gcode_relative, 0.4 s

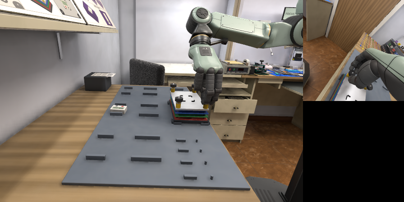R 475 170 98, 0 0 -100, -18 98 0, 15, tips 18 39 148, 31 74 149, 8 73 149, -13 49 70. Base. Camera 569 716 281, 14 -92 -36, -99 -16 3

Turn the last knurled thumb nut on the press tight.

G91 G1 X-0.2 Y-0.2 Z-0.2 A-0.2 B-0.4 C-14.7 S0.0
M100 (thumb) 0.0 1.1 -0.5
M100 (ring) 0.0 1.8 -2.8
